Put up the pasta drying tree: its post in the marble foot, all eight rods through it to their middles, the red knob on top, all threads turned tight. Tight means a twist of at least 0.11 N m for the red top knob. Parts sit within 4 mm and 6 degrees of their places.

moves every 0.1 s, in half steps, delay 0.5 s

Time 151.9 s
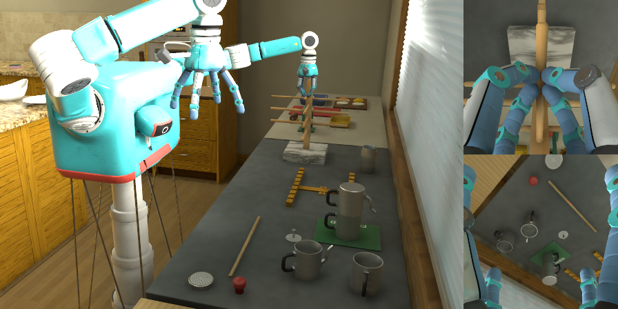C519 R487550474499600500527500596126t500427623i572500623m500572623r428500623e425525450 L578588692499600499413499451009t500511622i511500622m500489622r488500623e507550694

L499484501m500497500
L497474497t500504500i504500500m500496500r496500500
L493468487500494500500t500504500i503500500m500496500r496500500
L488468476500484500500
L479482457500472500500
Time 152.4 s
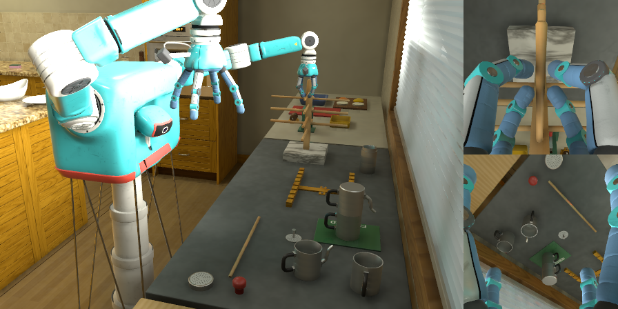C519 R487550474499600500527500596126t500427623i572500623m500572623r428500623e425525450 L578588692499600499413499451022t500518623i518500623m500482623r482500623e507550694

L471500437500460500500i501500500
L464516421499448501500
L460526411497442500500
L457532405499438499500
L456534407499438501500
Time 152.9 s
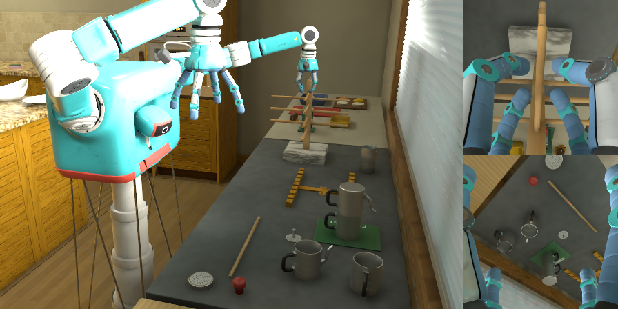C519 R487550474499600500527500596126t500427623i572500623m500572623r428500623e425525450 L577582690499600500416499446032t500523623i522500623m500477623r477500623e507547693

L456534407499438501500
L457534405499438501500
L457532405499438501500e513510485
L457534405497438500500e520508475
L457532405499438499500
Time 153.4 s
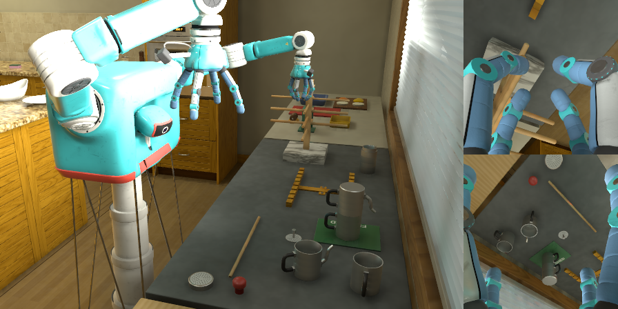C519 R487550474499600500527500596126t500427623i572500623m500572623r428500623e425525450 L567588668500600500450500413034t500524623i523500623m500477623r477500623e503550699

L457532405500436500500
L457532405499436501500
L459534407497438500500
L459532407499438499500
L459532407500438500500
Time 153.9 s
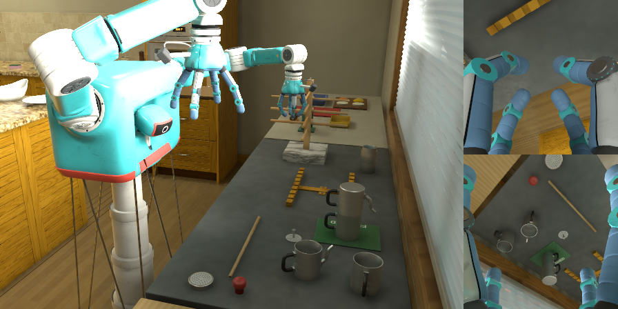C519 R487550474499600500527500596126t500427623i572500623m500572623r428500623e425525450 L555598641500600499506499400034t500524623i523500623m500477623r476500623e506553695

L457536408499438501500
L459542410497438500500
L461548413497438500500
L463552417500436500500
L464558418500436500500
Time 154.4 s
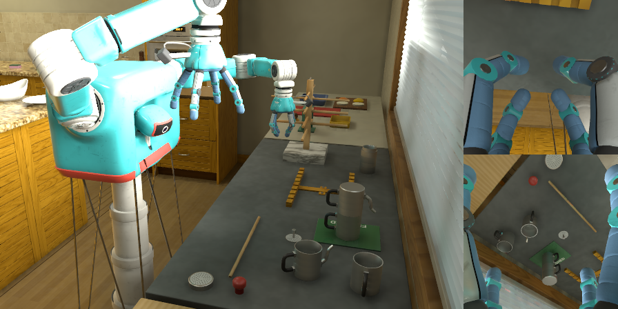C519 R487550474499600500527500596126t500427623i572500623m500572623r428500623e425525450 L544608615501600500561499421034t500524623i523500623m500477623r476500623e514558682

L464560418497438500500
L463560420497440500500
L464560421500440500500
L465562426500442500500
L468562431499446499500
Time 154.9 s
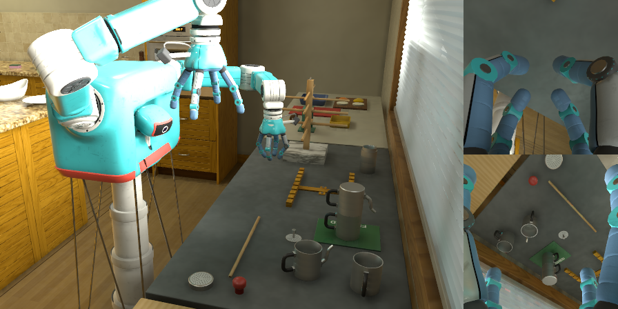C519 R487550474499600500527500596126t500427623i572500623m500572623r428500623e425525450 L533620591501600500595499468034t500524623i523500623m500477623r476500623e520567662

L475558447499458499500
L483548464499470499500
L489536480499484499500
L495524491500494500500
hold
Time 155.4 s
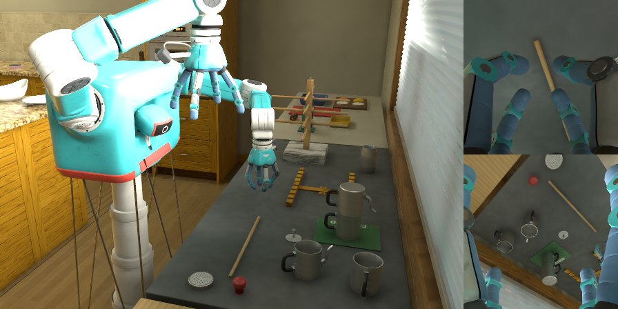C519 R487550474499600500527500596126t500427623i572500623m500572623r428500623e425525450 L523638568501600501597498524034t500524623i523500623m500477623r476500623e519579641

L499500501
hold
hold
L499508501499500501500
L500520500
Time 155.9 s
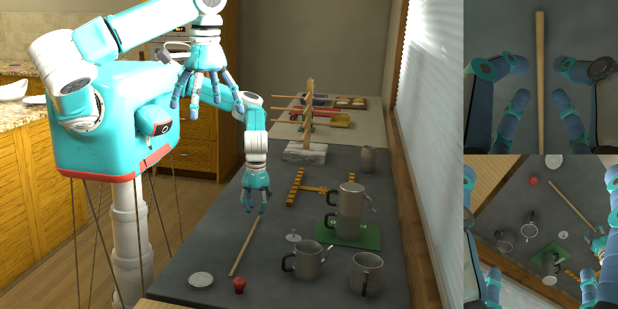C519 R487550474499600500527500596126t500427623i572500623m500572623r428500623e425525450 L519651559502600501588498547034t500524623i523500623m500477623r476500623e515587631

L500530500499500501500
L499534501500500503500
L497534500
L497530500
L500522500
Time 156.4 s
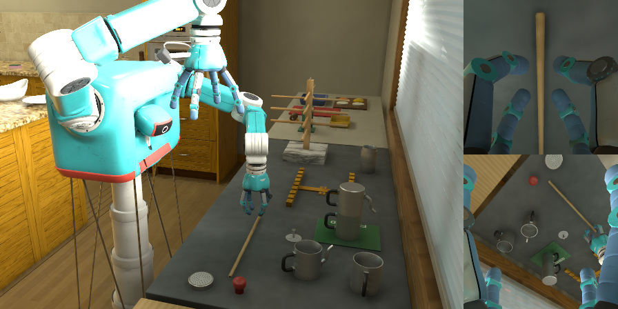C519 R487550474499600500527500596126t500427623i572500623m500572623r428500623e425525450 L519653559501600500588499547034t500524623i523500623m500477623r476500623e514587631

L500514500
hold
hold
Lt500496500i496500500m500504500r504500500
Lt500495500m500505500r505500500
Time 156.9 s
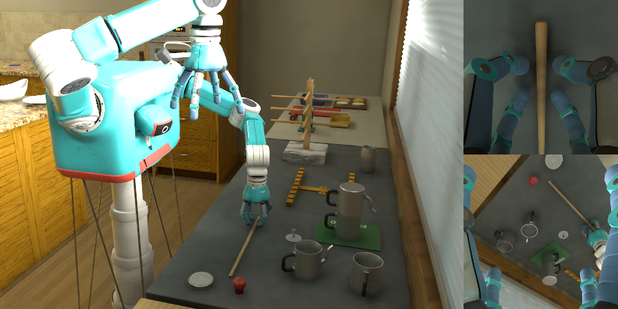C519 R487550474499600500527500596126t500427623i572500623m500572623r428500623e425525450 L519662559500600500588500547034t500524623i523500623m500477623r476500623e512592630

Lt500495500i495500500
Lt500494500i495500500m500505500r505500500
Lt500494500i495500500m500505500r505500500
Li495500500m500505500r505500500
Lt500494499i495500500m500505500r505500500
Lt500494499i495500500m500505500r506500500
Lt500494500i495500500m500505500r506500500
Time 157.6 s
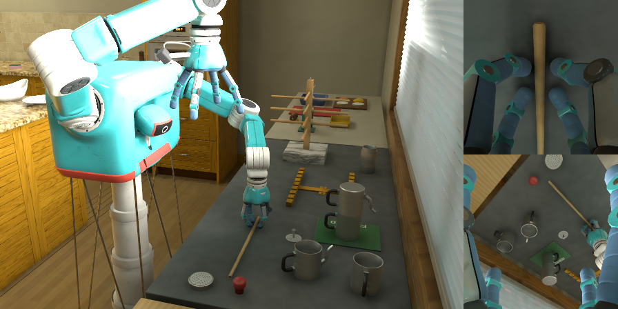C519 R487550474499600500527500596126t500427623i572500623m500572623r428500623e425525450 L520663559500600500588500547027t500520623i520500623m500480623r480500623e512593629

Lt500499499i498500499m500502499r502500499
Lt500495497i491500495m500509495r509500495
hold
Lm500508496
Li493500497m500507497
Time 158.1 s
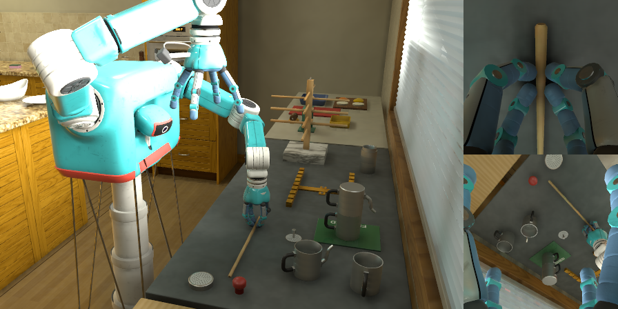C519 R487550474499600500527500596126t500427623i572500623m500572623r428500623e425525450 L520663559500600500588500547014t500514623i514500623m500486623r486500624e512593629

hold
L497500503
L497490503
L497476503
L498456504
L498444507t500496498i493500497m500508496r509500496
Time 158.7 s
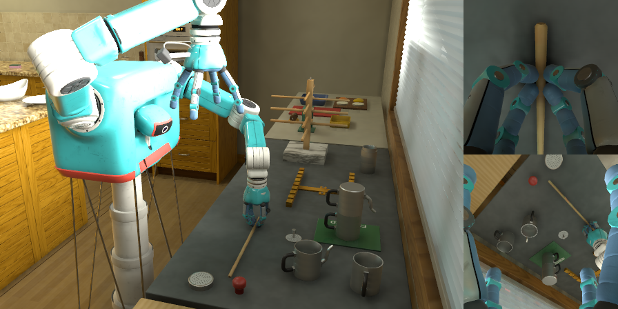C519 R487550474499600500527500596126t500427623i572500623m500572623r428500623e425525450 L520663559500600500588500547011t500512623i512500622m500488623r488500623e512593629

L495440521t500495498i492500496m500509495r510500495
L495442538t500494497i491500495m500511494r511500494
L493448562t500494496i489500493m500512493r512500493
L491454580t500493496i488500492m500513492r514500492
L489458590t500492495i486500491m500514491r515500491
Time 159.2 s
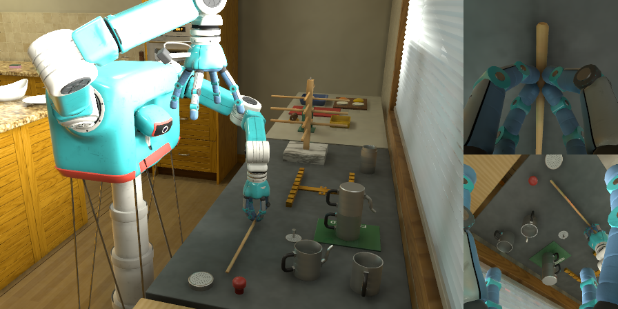C519 R487550474499600500527500596126t500427623i572500623m500572623r428500623e425525450 L519657560500600500588500547009t500511622i511500622m500489623r489500623e513591631

L488460597t500491495i485500491m500516490r516500490
L487462600t500490494i484500490r517500489
L490462600i483500489m500518489r518500488
L490460600t500489493i482500488m500519487r519500487
L489462599t500488492i481500487m500520486r521500486
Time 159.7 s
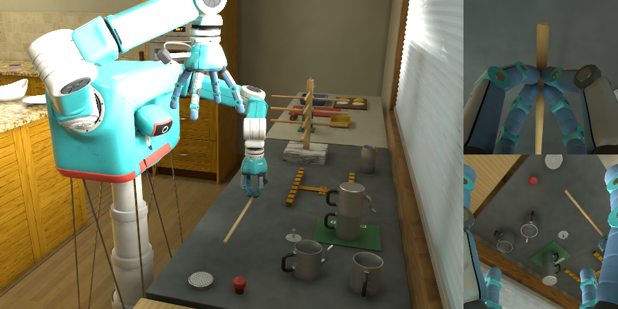C519 R487550474499600500527500596126t500427623i572500623m500572623r428500623e425525450 L518643575500600500588500547008t500510622i510500622m500489622r489500623e518584645

L489462599t500487492i480500486m500521485r522500485
L489462599499500501500i478500485m500522484r523500484e459454594
L489462599t500486491i477500484m500523483r524500483
L489460599t500485490i476500483m500524482r525500482
L489462599t500484490i475500482m500525481r526500481
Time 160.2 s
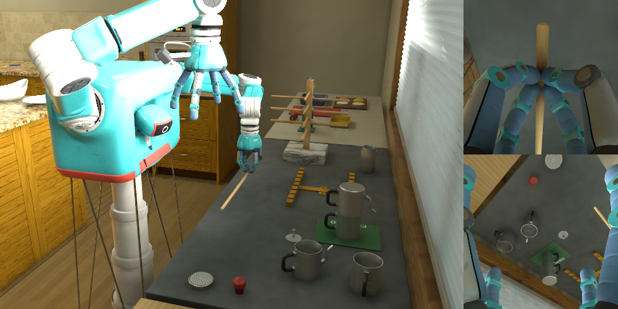C519 R487550474499600500527500596126t500427623i572500623m500572623r428500623e425525450 L516633603500600500588500548008t500510621i510500622m500489622r489500622e516577673

L489462599t500483489i475500481m500526480r527500480
L490462600501496501500i474500480m500527479r528500479
L492462599501490501500t500482488i473500479m500528478r529500478
L490462597500480500500t500481487i472500478m500529477r529500477
L490460600500472500500t500481486i471500476m500530475r530500475
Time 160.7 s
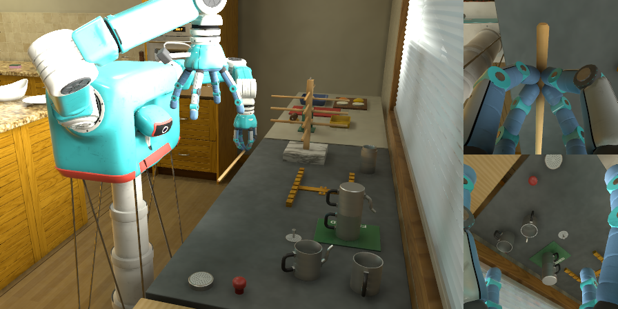C519 R487550474499600500527500596126t500427623i572500623m500572623r428500623e425525450 L513623630500600499588501547008t500510621i510500622m500489622r489500622e504564700

L490460600501464501500
L490460600501456501500
L492462599501452501500
L492462599501452501500e415452495
L489462599500452500500e422464491
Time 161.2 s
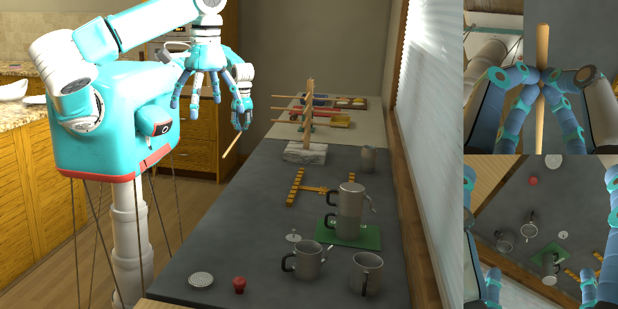C519 R487550474499600500527500596126t500427623i572500623m500572623r428500623e425525450 L510613657499600499582501557007t500510621i510500622m500489622r489500622e478546719

L490462600501452499500
L490462600503452500500
L490460600501452501500
L490462597501452501500
L490462600501452501500
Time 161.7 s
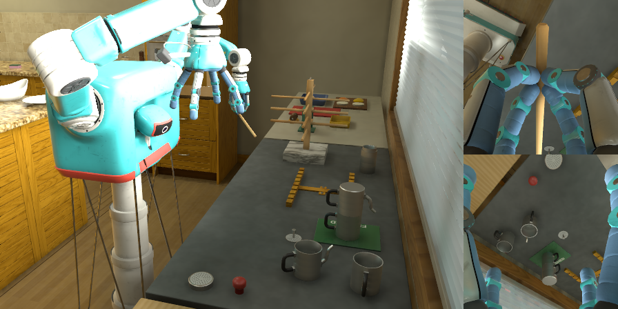C519 R487550474499600500527500596126t500427623i572500623m500572623r428500623e425525450 L508603685498600499551502586007t500510621i510500622m500489622r489500622e451528721

L490462600500452500500e486496497
L489462599500452500500e493500498
L492462596501454501500e503500500
L495464590501456501500
L504474574501462501500
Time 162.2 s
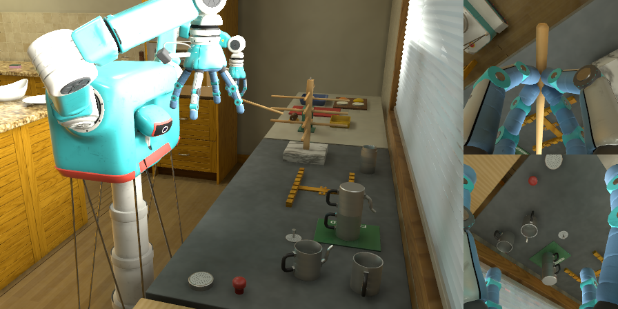C519 R487550474499600500527500596126t500427623i572500623m500572623r428500623e425525450 L506592713498600499507501600007t500510621i510500622m500489622r489500622e436521717

L511482555501470501500
L520490533500482500500
L524498513500490500500
L521502502
L514500498
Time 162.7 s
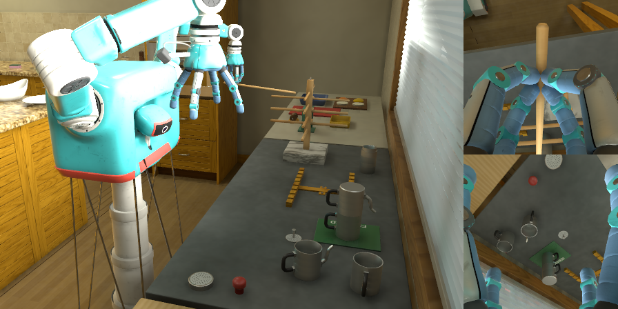C519 R487550474499600500527500596126t500427623i572500623m500572623r428500623e425525450 L504583739498600499464500593007t500510621i510500622m500489622r489500622e436521716

L506498497
hold
hold
hold
L500498500
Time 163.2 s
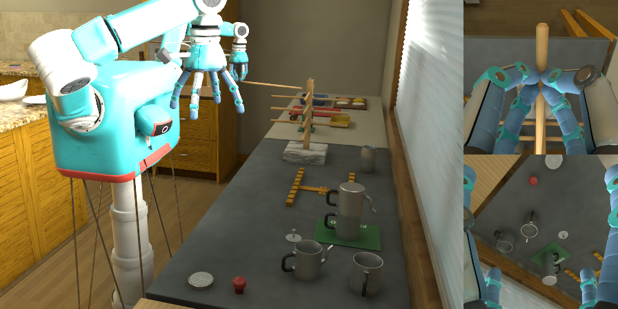C519 R487550474499600500527500596126t500427623i572500623m500572623r428500623e425525450 L509582745497600499452500588007t500510621i510500622m500489622r489500622e443523718

L503494500
L506490500
L506490500
L506490500
L507488502
L507488502
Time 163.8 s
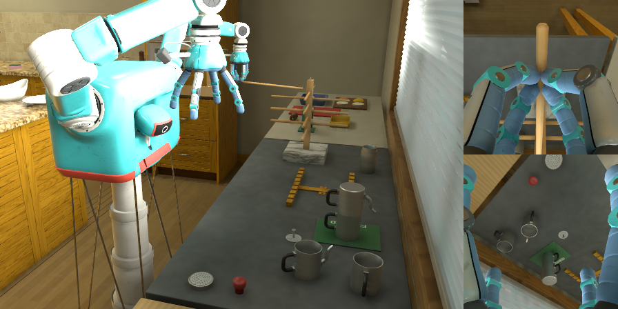C519 R487550474499600500527500596126t500427623i572500623m500572623r428500623e425525450 L510582745497600499452500588007t500510621i510500622m500489622r489500622e443523718

L506492500
L507492499
L509494497
L509498497
L509498497
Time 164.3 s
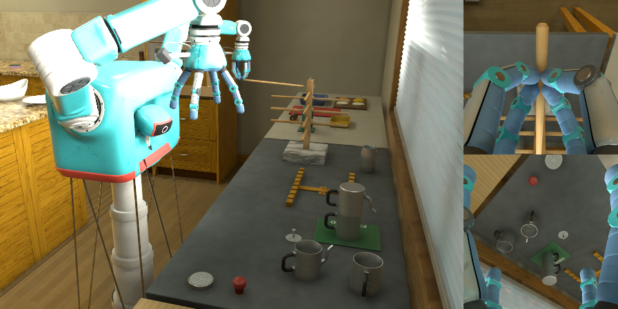C519 R487550474499600500527500596126t500427623i572500623m500572623r428500623e425525450 L512580745497600499452500588007t500510621i510500622m500489622r489500622e445524719

L510498496
L510498496
L511498497
L510498499
L509498497
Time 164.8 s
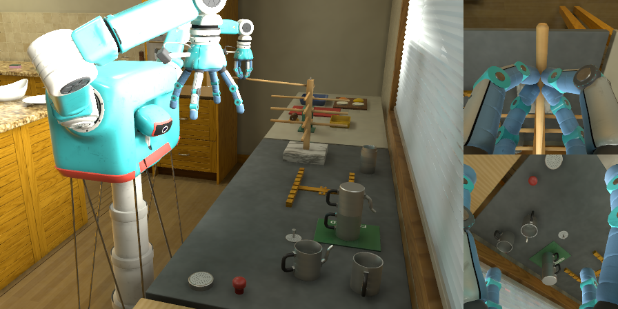C519 R487550474499600500527500596126t500427623i572500623m500572623r428500623e425525450 L514579744497600499452500588007t500510621i510500622m500489622r489500622e447525719

hold
hold
hold
L501500499500500497500t500483489i474500480m500527479r527500479
L507504496499500496500t500487492i479500486m500522485r522500485
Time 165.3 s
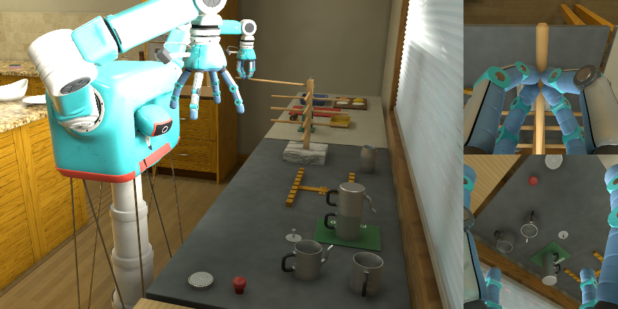C519 R487550474499600500527500596126t500427623i572500623m500572623r428500623e425525450 L517579743497600499452500588007t500510621i510500622m500489622r489500622e450526719

L517506492499500496500t500490494i483500489m500518488r518500488
L529506487499498496500t500492496i486500492m500515491r515500491
L543504484t500494497i488500493m500512493r513500493
L554502482500500497500t500495498i490500495m500511494r511500494
L560500482t500496498i491500495m500509495r510500495
L564498480i492500496r509500495
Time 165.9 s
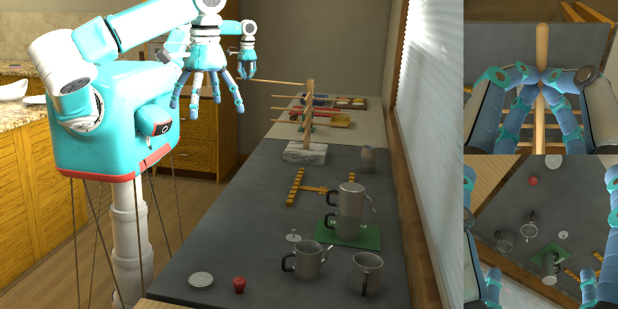C519 R487550474499600500527500596126t500427623i572500623m500572623r428500623e425525450 L519580743499600498452501588007t500510621i510500622m500489622r489500622e450526720

L566498479t500497498i493500496m500508495
L564498480r508500495
L564498480t500497499m500507496r508500496
L561498480i494500497
L556498483r507500496
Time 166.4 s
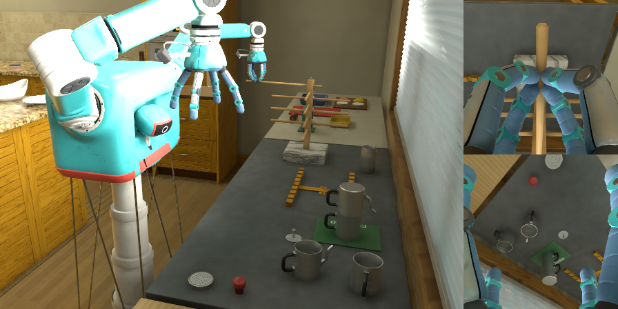C519 R487550474499600500527500596126t500427623i572500623m500572623r428500623e425525450 L531581738501600498451502587008t500510621i510500622m500489623r489500623e460533721

L547498486
L533498488
L519498493t500498499
L507498499
hold
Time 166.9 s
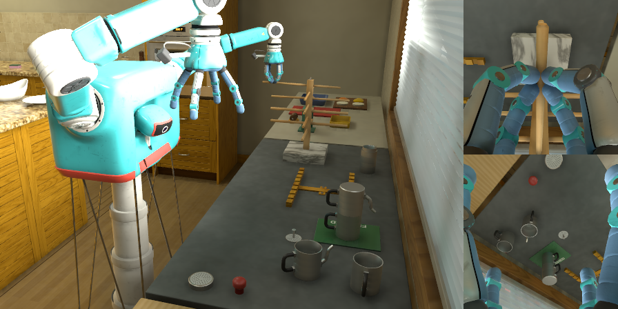C519 R487550474499600500527500596126t500427623i572500623m500572623r428500623e425525450 L549581732501600498451502587008t500510622i510500622m500489622r489500623e480546717

hold
Li494500497m500506497
Lt500500499i497500498m500503498r504500498
Lt500504501i503500500m500498500r498500500
Lt500507502i507500501m500494501r494500501
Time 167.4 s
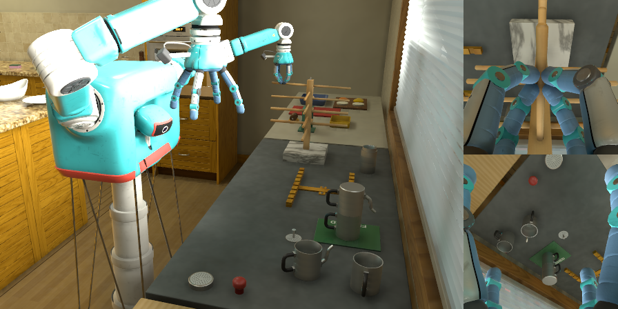C519 R487550474499600500527500596126t500427623i572500623m500572623r428500623e425525450 L558582729501600498451502587008t500510622i511500622m500489622r488500623e490548711

Lt500507502i507500501m500493501r494500501
Lm500495501
Lt500502500
hold
R499500501500498500500t500504500i496500500m500496500r504500500 L499496501t500503500i504500500m500496500r496500500
R501512501500488500500t500512500i488500500m500488500r512500500 L499486501
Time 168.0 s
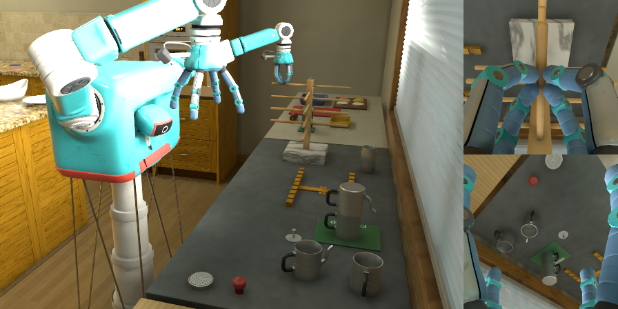C519 R487550474499600500527500596126t500427623i572500623m500572623r428500623e425525450 L558582730501600498451502587013t500513622i513500622m500487622r487500623e490548711

R506528500500474500500 L499474499t500503500
R508548500500456500500t500510499i490500499m500490499r510500499 L495468489500504500500
R511562500500444500500t500507499i490500499m500490499r510500499 L488468478500510500500
R513572502500436500500t500506500i489500500m500489500r511500500 L480478461500518500500e470486518
R513578502499430499500t500505500i488500500m500488500r512500500 L472494441500526500500
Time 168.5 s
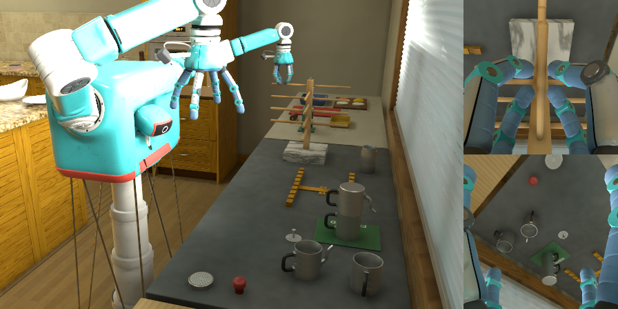C519 R487550474499600500527500596126t500428623i572500623m500572623r428500623e425525450 L558581730501600498451502587023t500518623i518500623m500482623r482500624e490548711

R514580500499428499500t500506500i487500500m500487500r513500500 L465508423500532500500
R516580502500428500500t500507500i488500500m500488500r512500500 L461520413500536500500
R516580502500428500500t500508500i488500500m500488500r512500500 L459528407500540500500
R516580502500428500500t500508500i488500500m500488500r512500500 L459530407500540500500
R516580502500428500500t500508500i495500500m500495500r505500500e513530496 L457528405500540500500
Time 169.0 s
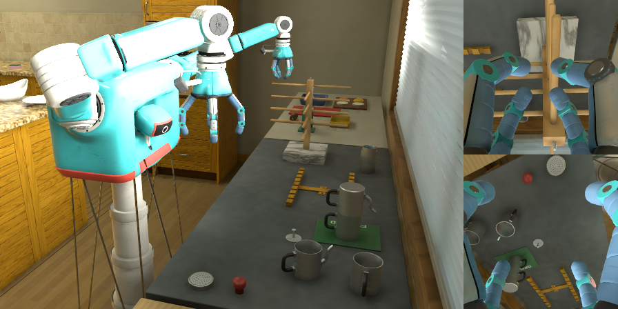C519 R490565474499600500484500599097t500444623i554500623m500554623r446500623e426531448 L556575725501600498458502591029t500521623i521500623m500479623r479500624e487545712

R516580502500428497500t500511500i495500500m500495500r505500500e514530498 L459526407500540500500
R517580503500426497500t500512500i497500500m500497500r503500500e514532498 L457528408500540500500
R516580502500426500500t500503500i493500499m500493499r507500499 L457528408499540501500
R516578502500428500500t500510497i480500494m500480494r520500494 L460528408500540503500
R516580502499430499500t500503499i496500499m500496499r504500499 L460528408501540501500
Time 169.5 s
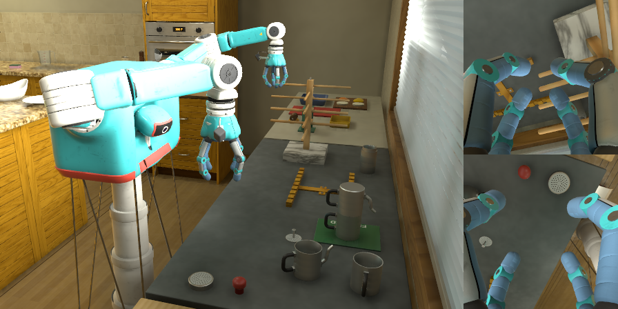C519 R495588475499600500424499565070t500454623i537500623m500537623r463500623e429541446 L545581701501600499492501600029t500521623i521500623m500479623r479500624e476542719

R516580502499428499500t500512497i489500496m500489496r511500496 L459528407500540500500
R516580502500428500500t500499502i510500503m500510503r490500503 L459528410500538500500
R516578502501432499500 L464524421500534500500
R513578502500438497500t500495502 L471518434500528500500
R510570502499450499500 L479512451500520500500
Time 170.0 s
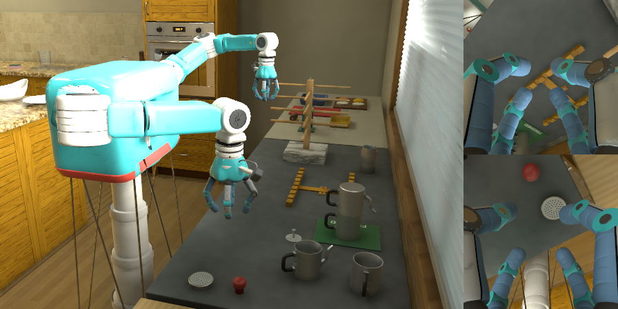C519 R500611475499600500400499502048t500466623i527500622m500527622r473500622e434550445 L534589675500600499530501595029t500521623i521500623m500479623r479500624e476543719

R507558502500464500500 L485508470500514500500
R503542500500480500500 L490504487
R500524500
R497510500
hold
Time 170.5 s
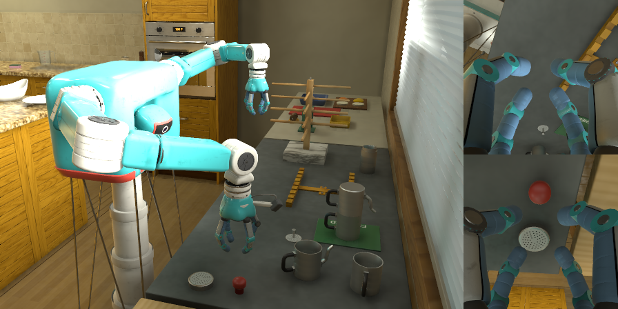C519 R504634475500600500419500441047t500469623i530500623m500530623r470500623e439563447 L524597652500600500560500580029t500521623i521500623m500479623r479500624e486550714

hold
hold
hold
R499496501500498500500
R499492501
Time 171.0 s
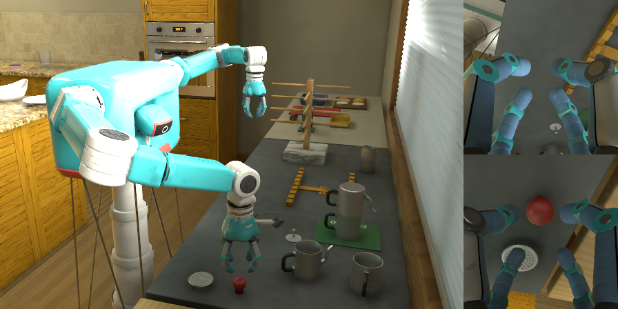C519 R505645475500600500431500428049t500468623i531500623m500531623r469500623e442568448 L522598648500600500565500576029t500521623i521500623m500479623r479500624e489552713

hold
hold
hold
R499510501
R499524501
R499534501
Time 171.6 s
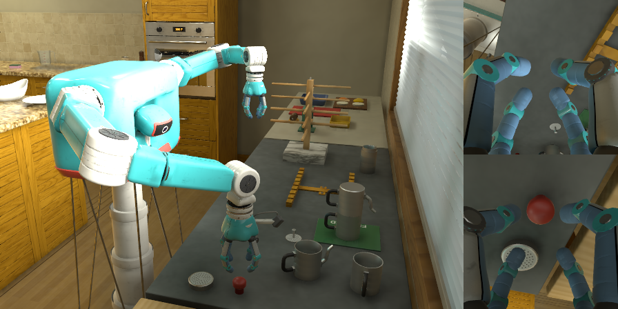C519 R505644475500600500431500427049t500468623i531500623m500531623r469500623e442568448 L522598648500600500565500576029t500521623i521500623m500479623r479500624e489552713

R497538500499500501500
R497538500
R499534501
R499526499
R497514500
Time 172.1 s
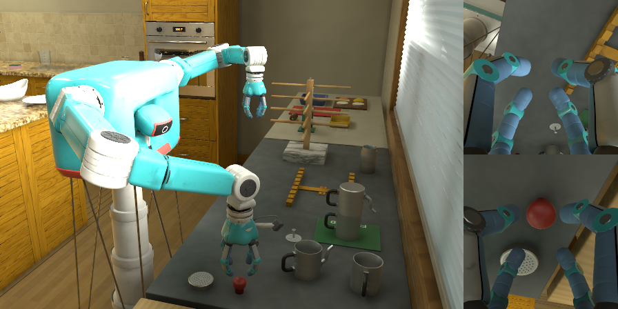C519 R505648475500600500431500427049t500468623i531500623m500531623r469500623e442570449 L522598648500600500565500576029t500521623i521500623m500479623r479500624e489552713

R499504501
hold
hold
Rt500504500i496500500m500496500r504500500
Rt500505500i495500500m500495500r505500500
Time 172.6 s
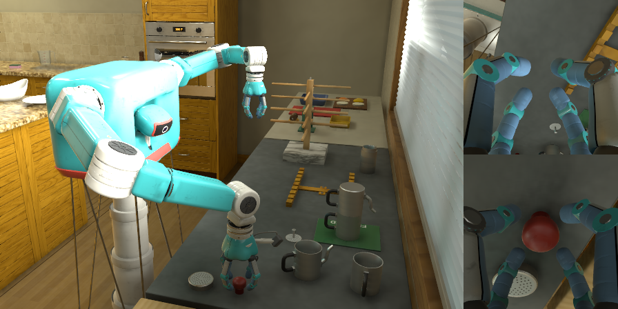C519 R505658475499600499431499427049t500468623i531500623m500531623r469500623e444575451 L522598648500600500565500576029t500521623i521500623m500479623r479500624e489552713

Rt500505500i495500500m500495500r505500500
Rt500505500i495500500m500495500r505500500
Rt500505500i495500500m500495500r505500500
Rt500505500i495500500m500495500r505500500
Rt500505500i495500500m500495500r505500500
Rt500505500i495500500m500494500r505500500
